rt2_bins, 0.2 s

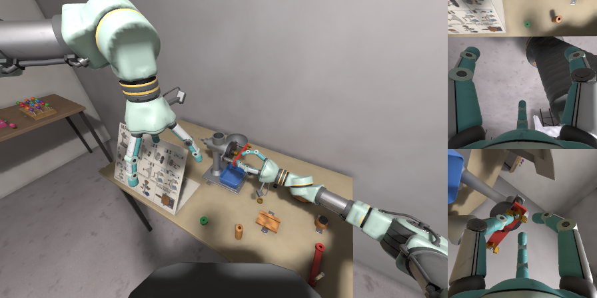R 605 -69 987, 51 86 1, -10 5 99, 39, tips 0 -26 146, 24 14 146, -24 14 147. L 398 145 1200, 0 0 -100, 0 -100 0, 142, tips 0 82 147, 71 -41 147, -71 -41 147. Base. Camera 113 -1 1469, 76 1 -65, 1 -100 0

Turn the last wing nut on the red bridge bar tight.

0 128 128 128 128 128 128 166 128 127 128 128 128 128 128 128 128 128 128 128 128 128 128 0 128 128 128 128 128 128 128 128 128 128 128 128
